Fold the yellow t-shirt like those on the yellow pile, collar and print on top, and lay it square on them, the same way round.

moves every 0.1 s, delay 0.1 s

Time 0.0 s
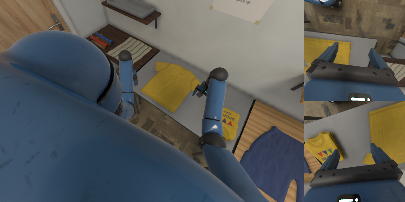C563 R579670343500600500425500566094e562630267 L460682387500600500425500566094e465647311 E542562

hold
E490500
E465498
E432496
E401495
E384494
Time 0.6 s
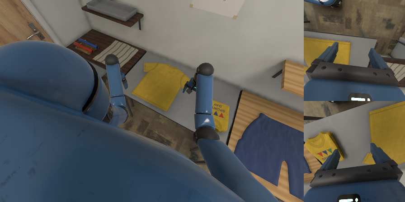C562 R551670358500600500411500546094e553630281 L425682373500600500411500546094e448648300 E528561

E384495
E404495
E437497
hold
hold
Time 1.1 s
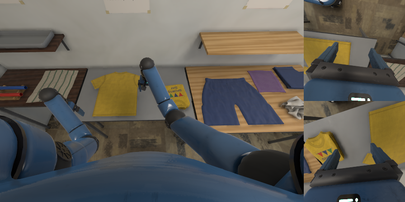C561 R489670367500600500400500500094e525631299 L369682323500600500400500500094e423648269 E501560

hold
hold
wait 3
B502500503
B506501509
B511502517
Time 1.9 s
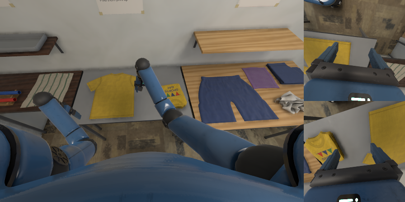C561 R487670367500600500400500499094e524631300 L368682321500600500400500499094e422648268 E500560

B516503524
B520504531
B524505537
B527506543
B530507547
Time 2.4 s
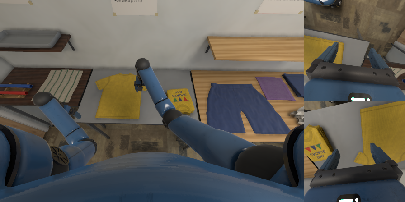C561 R487670367500600500400500499094e523631301 L368682321500600500400500499094e421648268 E500560

B531507550
B533507552
B533507553
B534508553
B533508553
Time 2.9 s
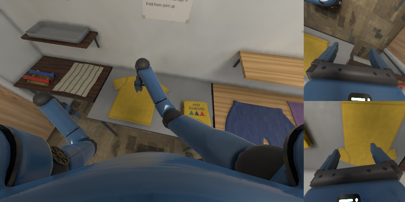C561 R487670367500600500400500499094e522631302 L368682321500600500400500499094e421648268 E500560

B532507550
B530506547
B527506543
B524505538
B520504532
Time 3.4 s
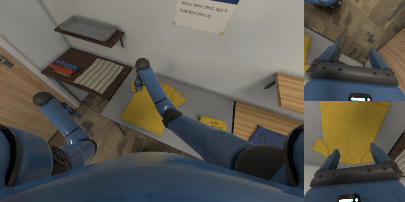C561 R487670367500600500400500499094e523631300 L368682321500600500400500499094e422648267 E500560

B516503525
B511502518
B506501511
hold
hold
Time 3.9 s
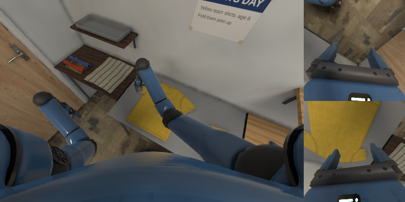C561 R487670367500600500400500499094e525631299 L368682321500600500400500499094e423648267 E500560

hold
hold
hold
hold
R500500500 L500500500 B502500504
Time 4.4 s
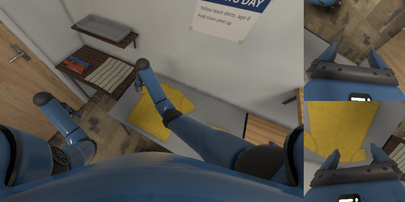C561 R487670367500600500400500499094e524631299 L368682321500600500400500499094e423648268 E500560

B508501512
B515503523
B521505532
B526506540
B530506545
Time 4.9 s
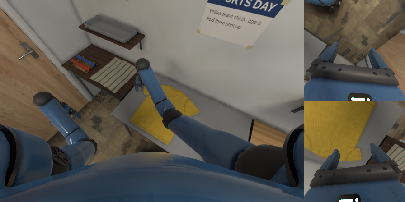C561 R486670367500600500400500499094e522631302 L368682321500600500400500499094e421648269 E500560

B531506547
B530506547
B528506544
B524505538
B519504530
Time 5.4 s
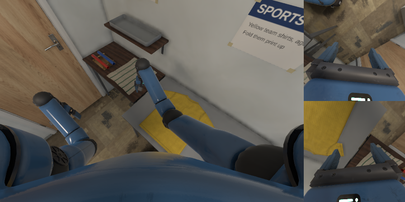C561 R487670367500600500400500499094e523631300 L368682321500600500400500499094e422648268 E500560

B513503521
B506501510
hold
hold
hold
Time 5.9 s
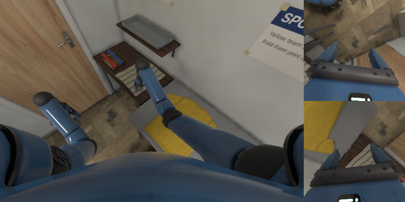C561 R487670367500600500400500499094e525631299 L368682321500600500400500499094e423648267 E500560

hold
hold
hold
R500503500 L500503500
R501509499e500509500 L501509499e500509500
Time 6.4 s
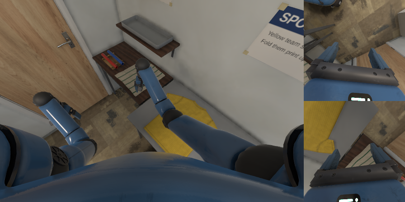C561 R487670367500600500400500499094e525631299 L368682321500600500400500499094e423648267 E500560

R501517499e500518500 L501516499e500518500
R500523500e500522500 L500523499e500522500
R499525501e500522499 L499525501e501521499
R499523500e500521499 L500524501e501521499
R500520499e500520500 L500520500e500520500
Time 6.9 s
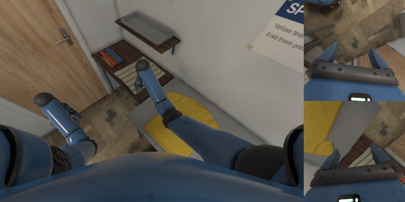C561 R487672367500600500400500499094e525632299 L368684321500600500400500499094e423649267 E500560

R501518499e500520500 L500518499e500520500
R501517499e500520500 L500517499e500520500
R500513500e499519501 L500513500e499519501
R500506501e499511501 L500506500e499512501
hold
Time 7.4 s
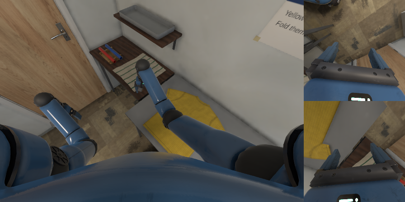C561 R487670367500600500400500499094e524631299 L368682321500600500400500499094e423648268 E500560

hold
hold
hold
R501501500500501500500 L504501501500502500500
R502502501500503500500 L507502503500504500500
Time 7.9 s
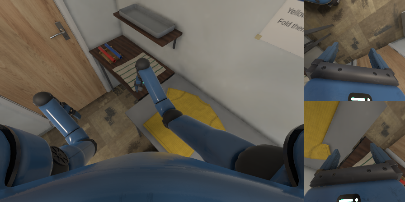C561 R487670367500600500400500500094e525631299 L369682321500600500400500500094e423648268 E500560

R504502502500504500500 L510503504500505500500
R505502502500505500497 L512503504500507500497
R506503503500507500500 L516504504500509500500
R508503503500508500495 L518504505500510500495
R509503504500509500500 L521505506500511500500
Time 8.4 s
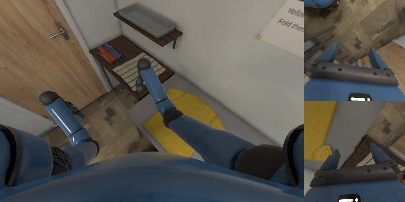C561 R489671368500600500400500510094e526631300 L375684323500600500401500513089e427649267 E500560

R509504504500510500500 L524506507500513500497
R510505505500511500500 L527506508500515500500
R511506505500512500496 L529507508500516500500
R512506506500513500500 L530507507500516499500
R512505506500513500500 L530506506500517499495
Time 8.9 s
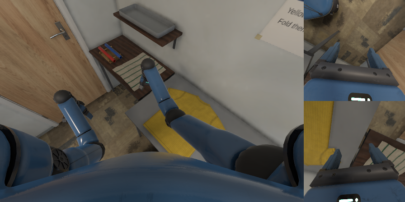C561 R495674371500600500405500530085e529631301 L390688328500600500408500539086e434651264 E500560

R511505506500513500500 L531506505500517500500
R511505505500513500495 L531506506501517500497
R512505505501513500500 L531506505500517500500
R512506506501513500500 L531505505500517500500
R512506506500513500500 L531504504500517499500
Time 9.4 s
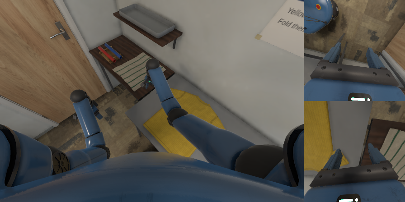C561 R501677375500600500415500553080e532632302 L407691331499600500426500567078e440653260 E500560

R511505506500513500496 L530504503500517499495
R511505506500513500500 L530504503500516500500
R512505506500513500497 L531503502500516500500
R512505506500513500500 L531502501500517499500
R512506505500513500500 L530501501500517499496
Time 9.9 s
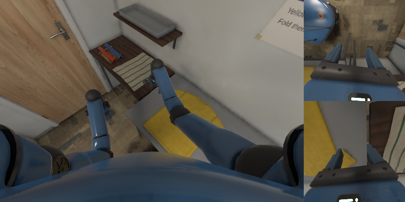C561 R508681378500600500432500573073e534631303 L424693333499600500451500587073e443653257 E500560

R512505505500513500500 L530501501500517500500
R511505506500513500496 L530501500500517500500
R511505506500513500500 L530500500500517499500
R512505506500513500500 L531500499500517499496
R512505506501513500500 L531500498500517500500
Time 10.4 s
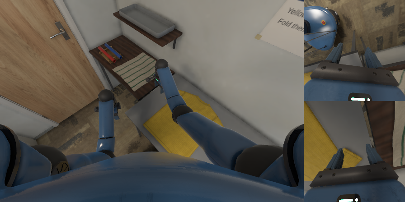C561 R514684381500600499452500588069e537630305 L441693333500600500483500598065e446654256 E500560

R512505506501513500495 L531500498500517500500
R512506505500513500500 L531500497500517499500
R511505506500513500500 L531501496500517499496
R511505506500513500500 L531500496500517499500
R512506506500513499496 L531500495500517500500
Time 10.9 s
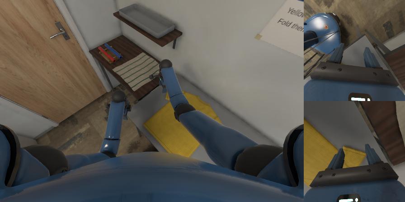C561 R521687385500600500476500597064e540629307 L458694332500600500516500599061e448654255 E500560

R512506505500513499500 L532500494500516500500
R512505505500513500497 L532500494500516499496
R512504506500513500500 L531500493500517499500
R511504506500512500500 L530500493500517500500
R510505505501511500500 L528500493500515500500
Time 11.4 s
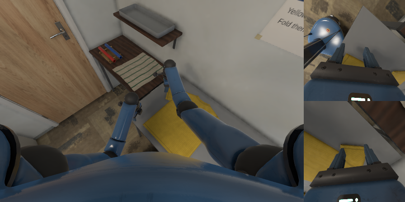C561 R527690388500600500501500600057e542626310 L476694328500600500547500588057e450653255 E500560

R509505505501511500497 L526500494500513499497
R508504504500510500500 L523500494500512499500
R507503503500508500500 L520499494500511499500
R506502503500506500500 L516499495500509500500
R505502503500505500500 L514500496500507500500
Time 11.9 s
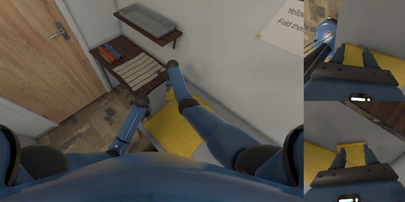C561 R532693390500600500519500598054e544625312 L489694325500600500566500575054e453653257 E500560

R504501502500505500500 L511500496500506500500
R503501501500504500500 L508500497500504499500
L504499499500502499500
L501499500
hold
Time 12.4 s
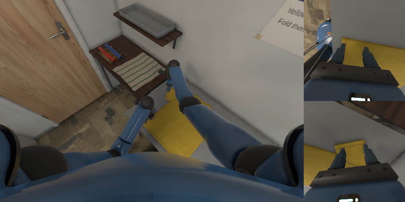C561 R533693391500600500526500597054e545624313 L493694324500600500572500569054e453653257 E500560

R500500500
hold
R500502500 L500502499
R500504499 L500505499
R501507499 L499507499
R501510499 L498509499
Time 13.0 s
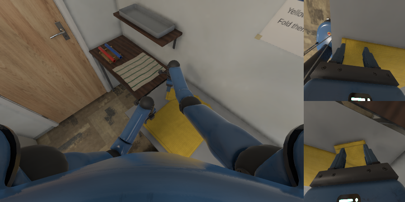C561 R534695391500600500526500597054e545624313 L493696324500600500572500569054e453653256 E500560

R500510499 L499510499
R500511499 L499510499
R501511499500499500500 L499510499
R501510499 L499510500500501501500
R500510499 L499510499
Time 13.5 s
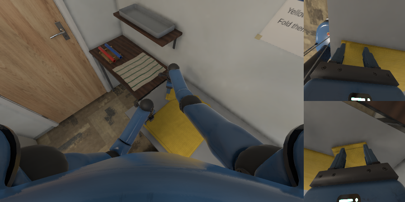C561 R534701391500600500525500597054e545622314 L493702323500600500573500569054e452653255 E500560

R500510499 L499509499
R500508499 L499507499
R501505499 L499505500
hold
R500500500
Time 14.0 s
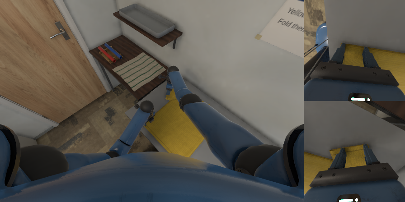C561 R534705390500600500525500597054e545621315 L492705323499600500573500569054e452653255 E500560

R500500500500500500497 L500500500500500500497
hold
hold
R500500500500500500496 L500499500500500500496
hold
